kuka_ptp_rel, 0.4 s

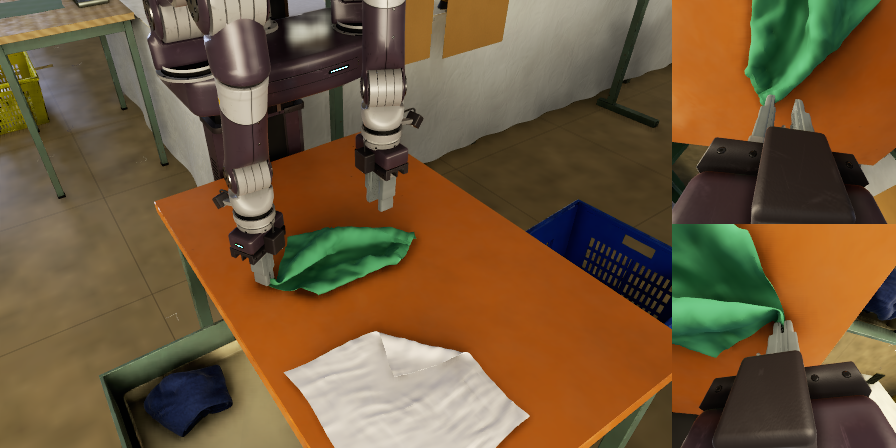R joints 5 58 20 117 1 -15 -33, 327 -214 818, 1 0 -100, 46 -89 0, 2. L joints -29 41 20 111 1 8 -62, 352 26 907, 0 0 -100, -100 0 0, 26. Torso joints 804. Base. Camera 992 -461 1481, -67 41 -62, 54 84 -3

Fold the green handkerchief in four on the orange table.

R: PTP_REL {A1 -0.06, A2 -0.20, A3 -0.01, A4 0.14, A5 0.00, A6 0.06, A7 0.15}
R: GRIP(30.1)
L: PTP_REL {A1 -0.08, A2 0.09, A3 -0.01, A4 -0.08, A5 -0.06, A6 0.07, A7 0.44}
L: GRIP(30.1)
